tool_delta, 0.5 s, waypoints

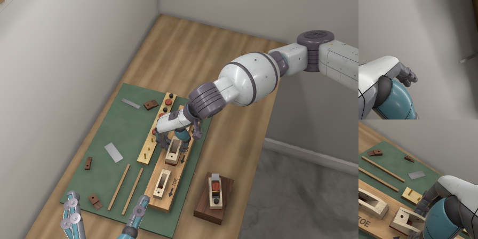R -8 1042 640, 11 99 -9, -94 13 31, 31, tips 22 30 153, 30 81 155, 6 82 154. L -137 701 299, 5 -17 98, 100 -1 -5, 119, tips 22 14 152, 30 -130 154, 6 -130 154. Base. Camera 1130, 1 81 58, 100 -1 0

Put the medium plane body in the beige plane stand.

R498504504501500503485t501517496i500490497m500495498 L500500500 B500500500
